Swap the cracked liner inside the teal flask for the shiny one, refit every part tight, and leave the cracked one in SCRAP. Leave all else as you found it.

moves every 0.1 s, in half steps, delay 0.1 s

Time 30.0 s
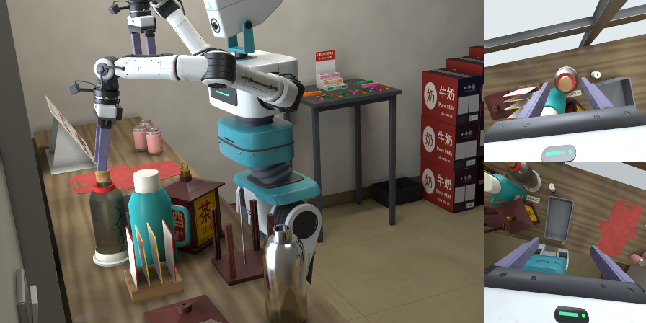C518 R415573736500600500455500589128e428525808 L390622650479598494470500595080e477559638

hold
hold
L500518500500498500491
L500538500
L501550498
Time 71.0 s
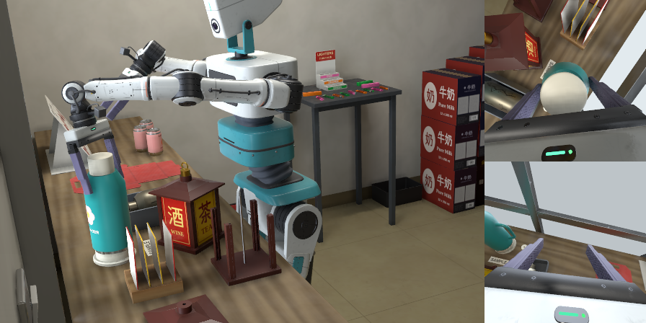C518 R375607743435568467455500590107e401578836 L391636649519598489448500414115e453574662

L501520503
L502526501
L500528500
L500524500
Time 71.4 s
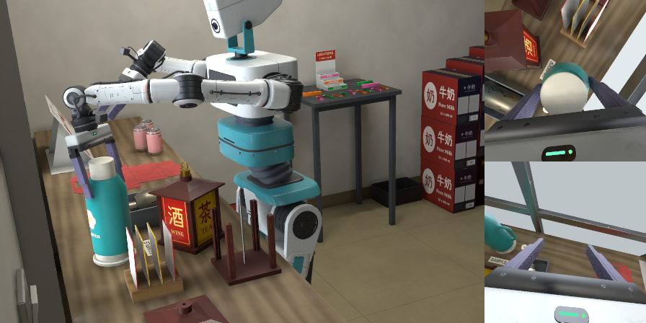C518 R375607743435568467455500590107e401578836 L391641650519598489448500415115e454576660

L499514502
hold
hold
L503506499500514500500e506488492
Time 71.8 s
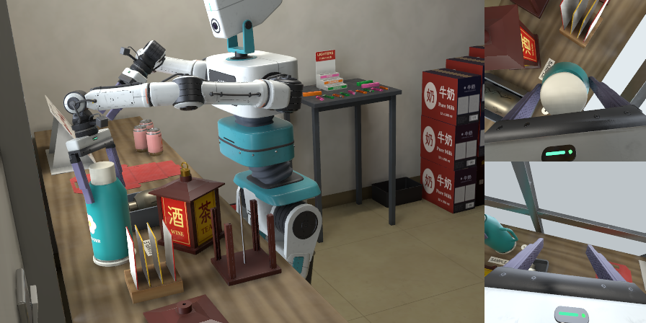C518 R375607743435568467455500590107e401578836 L391643650519598489448500415115e454577660

L503506499500532500500
L501506498500552500500
L499508497500570500500
L499508497500586500500
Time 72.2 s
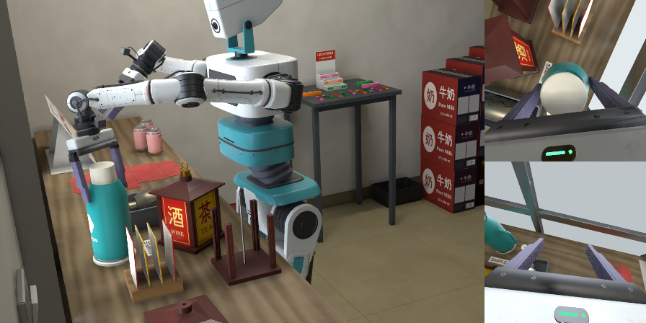C518 R375607743435568467455500590107e401578836 L391643650516598485431500428115e456574657

L499508497500600500500e533476457
L499508497500606500500e539478453
L498508499500606500500e539488451
L496508498500606500500e539496453
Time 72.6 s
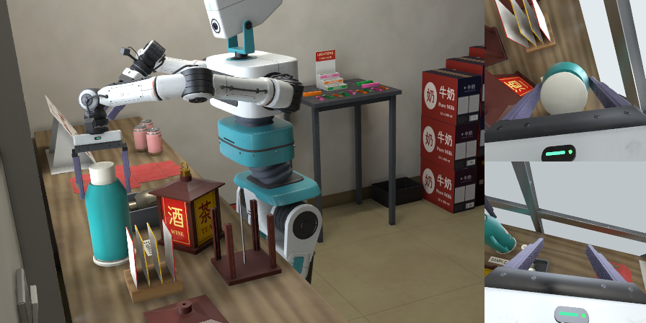C518 R375607743435568467455500590107e401578836 L391643649502598478400500490115e462570649

L497508501500606500500e541500454
L497506501500606500500e542504455
L497506501502606501500
L499506502503608499500
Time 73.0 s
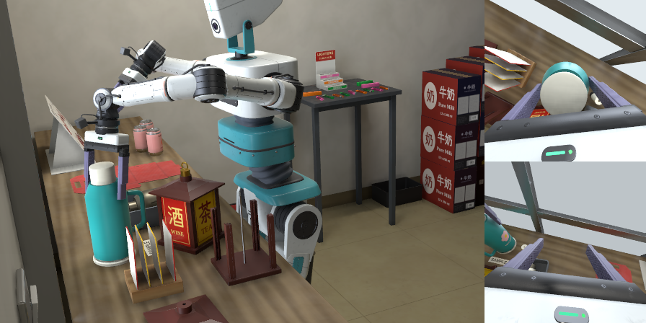C518 R375607743435568467455500589107e401578836 L390644649486597483423500564115e471569639

L498508504501608498500e527522470
L498506504500606500500e521522476
L500506504500606500500
L501506503500606500500
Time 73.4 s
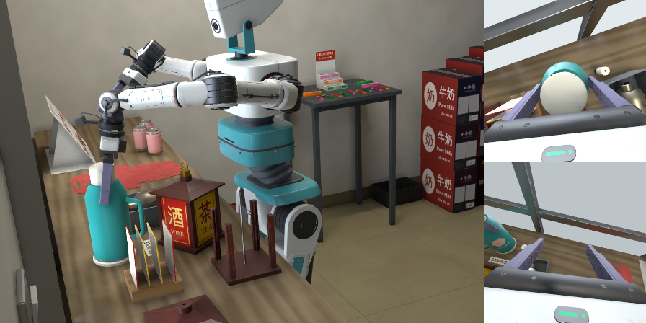C518 R375607743435568467455500590107e401578836 L390644650478598498492500600115e477573632

L501506503500606500500e494526500
L503506503500606500500
L503506503500608500500
L503506503500608500500e464514529
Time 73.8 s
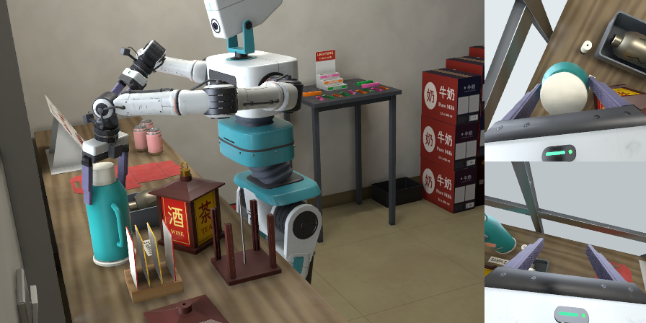C518 R375607743435568467455500590107e401578836 L390644651483598514565500576115e476579632

L504506502500606500500
L504508502500606500500
L504508502500604500500
L504506502500594500500
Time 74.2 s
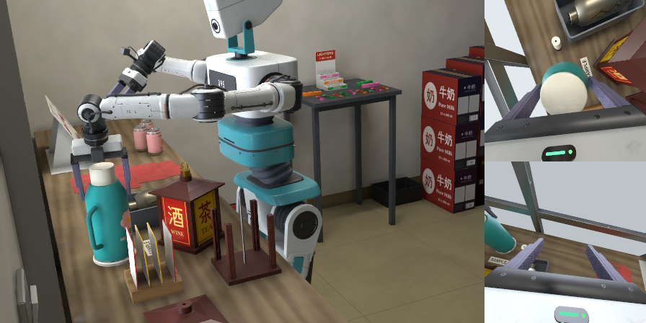C518 R375607743434568467456500590107e401578836 L390644651499598522600500507115e466582640

L504506500500580500500
L504506500500560500500
L504508502500542500513
L502508501500524500500
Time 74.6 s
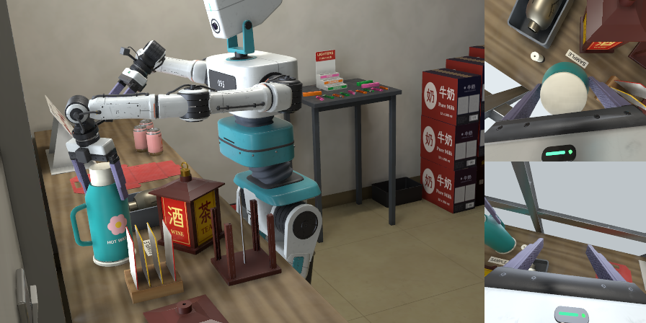C518 R375607743434568467456500590107e401578836 L391644651511598519587500450115e457583652

hold
hold
hold
hold
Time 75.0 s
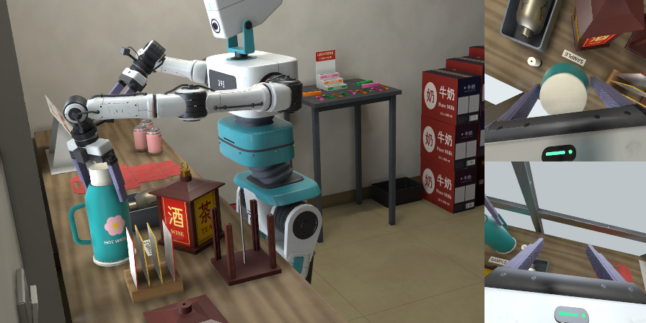C518 R375607743435568467455500590107e401578836 L391645651513597518581500441128e456584654

L500498500500498500500
L500488500500486500500
L500480500500472500500e518480477
L497476501500450500500e528478464
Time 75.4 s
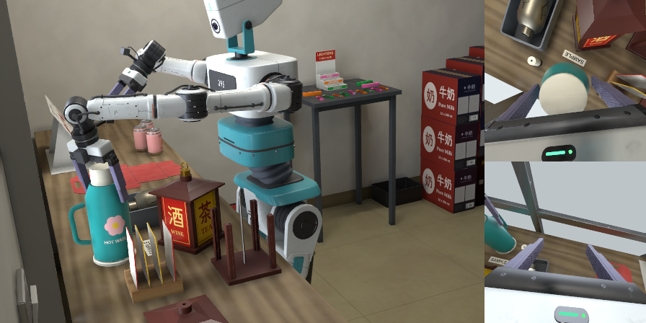C518 R375607743435568467455500590107e401578836 L391644651512597518583500445128e456584653

L497480501500430500500
L498488499500412500500
L498496499500398500500
L496498498502390501500e555488445
